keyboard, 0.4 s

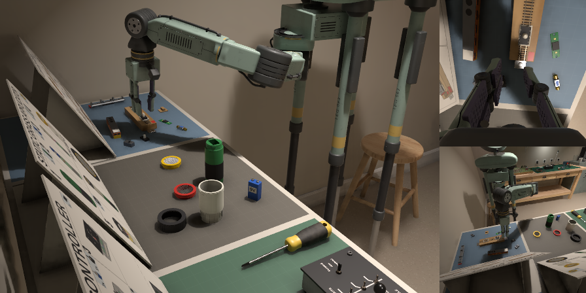R -226 471 1184, -7 100 6, 83 2 56, 32. Camera 1404, 0 45 89, 100 0 0

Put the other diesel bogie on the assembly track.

> d3 f23 s46 k3 q8 l3
